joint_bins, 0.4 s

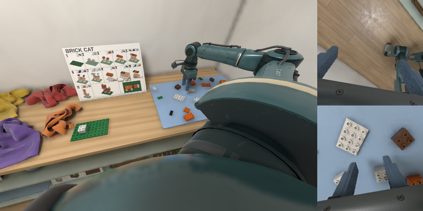R joints 79 91 -84 93 90 -85 -56, 361 -550 75, 0 0 -100, 84 -54 0, 46. L joints 19 103 -6 108 106 -99 16, 336 469 225, 0 0 -100, 0 -100 0, 110. Torso joints 355. Base. Head -44 46. Camera 87 -56 464, 50 -48 -72, -69 -72 0

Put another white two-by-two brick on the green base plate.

118 131 124 98 133 140 96 106 128 128 128 128 128 128 128 255 128 128 128 128 128 128
